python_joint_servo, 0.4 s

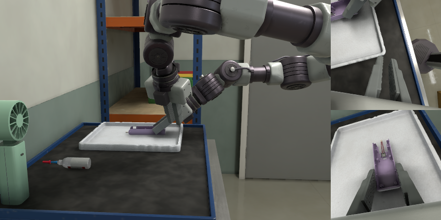R joints 72 -8 -76 55 -36 -24 -102, 676 249 22, 52 59 -62, 75 -66 -1, 41. L joints 123 69 -123 109 -59 22 -119, 489 321 91, 20 -42 -88, -95 -30 -8, 14. Torso joints 763. Camera -182 924 308, 75 -63 -20, -64 -76 0
right.servo_j([1.260, -0.139, -1.324, 0.961, -0.629, -0.423, -1.775])
right.gripper.move(0.041)
left.servo_j([2.152, 1.202, -2.141, 1.896, -1.022, 0.379, -2.084])
left.gripper.move(0.014)
torso.move(0.763)

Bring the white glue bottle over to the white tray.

right.servo_j([1.260, -0.139, -1.324, 0.960, -0.629, -0.421, -1.775])
right.gripper.move(0.056)
